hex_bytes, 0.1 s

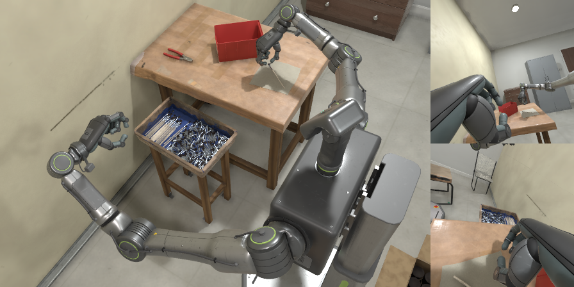R 170 1281 1422, 4 100 -9, -92 0 -39, 6, tips 21 39 128, 21 73 130, 8 52 88, -11 48 78, -25 46 71. L -357 1034 848, 64 63 44, -18 68 -71, 8, tips 21 -37 128, 21 -75 130, 7 -52 88, -12 -48 78, -26 -46 70. Camera 1601, -5 80 60, 100 6 0

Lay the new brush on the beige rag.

7FB8207D5800800800F2E800800800800800800800800800800800800800800800800800800800800800EE6800800800800800800800800800800800800800800800
